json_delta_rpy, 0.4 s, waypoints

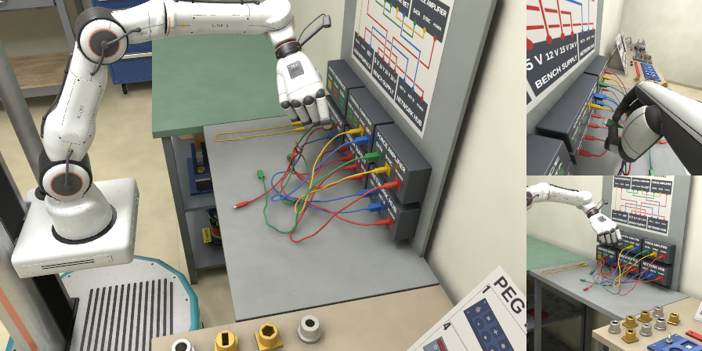R 723 -24 170, 39 -9 -92, -13 -99 4, 1, tips 25 51 155, 25 82 157, 9 64 89, -15 61 79, -31 59 72. Base. Camera 428 -953 775, 11 78 -62, 99 -16 -3

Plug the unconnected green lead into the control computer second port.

{"arm": {"position": {"x": 14.0, "y": -2.2, "z": -5.9}, "rotation": {"roll": -0.6, "pitch": -0.4, "yaw": 4.5}, "grip": 0.00, "thumb": {"thumb_x": 2.0, "thumb_y": 23.0, "thumb_z": -12.5}, "index": {"index_x": 5.0, "index_y": -22.0, "index_z": -14.0}, "middle": {"middle_x": 0.0, "middle_y": 0.3, "middle_z": -0.2}, "ring": {"ring_x": 0.5, "ring_y": 0.7, "ring_z": -1.1}, "little": {"little_x": 0.8, "little_y": -0.2, "little_z": 0.3}}}
